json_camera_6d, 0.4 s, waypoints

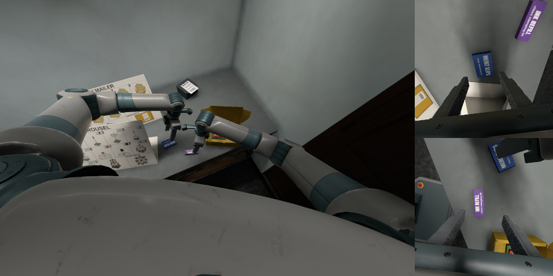R -67 34 840, -22 41 89, 9 -90 44, 83. L -227 -22 870, -31 56 77, 44 80 -40, 68. Base. Camera 874, 0 -45 -90
{"right": {"position": [-0.067, 0.034, 0.840], "rotation": [-0.970, -0.180, -0.163, 0.093, -0.895, 0.436], "gripper": 0.083}, "left": {"position": [-0.227, -0.022, 0.870], "rotation": [0.841, -0.218, 0.496, 0.444, 0.803, -0.399], "gripper": 0.068}, "base": [0.000, 0.000, 0.000]}

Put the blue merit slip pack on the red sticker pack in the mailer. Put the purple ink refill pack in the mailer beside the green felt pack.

{"right": {"position": [-0.081, 0.044, 0.834], "rotation": [-0.970, -0.019, -0.242, -0.093, -0.890, 0.446], "gripper": 0.083}, "left": {"position": [-0.227, -0.022, 0.870], "rotation": [0.835, -0.230, 0.500, 0.457, 0.796, -0.397], "gripper": 0.068}, "base": [0.000, 0.000, 0.000]}
